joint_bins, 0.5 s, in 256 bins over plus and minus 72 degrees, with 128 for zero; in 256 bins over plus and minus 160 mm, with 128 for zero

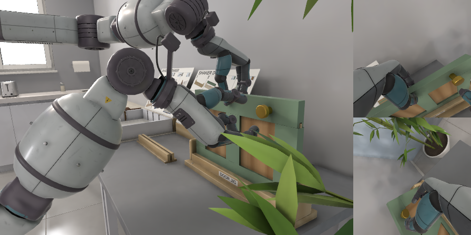R joints 25 3 11 125 -5 -80 150, 700 -369 239, 100 5 -3, 0 -49 -87, 30, tips 21 23 153, 22 93 154, 8 54 93. L joints 101 4 -90 79 50 -79 80, 781 -237 256, 3 -3 -100, -100 0 -3, 15, tips 22 -39 153, 30 -74 155, 5 -75 154. Torso joints 539. Base. Camera 347 -731 342, 45 87 -21, 88 -47 -4

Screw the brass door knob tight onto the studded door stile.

114 150 115 135 122 134 111 66 128 128 128 128 128 128 128 128 128 128 128 128 128 128 128 128 47 128 136 129 128 121 129 128 124 128 128 128 128 128
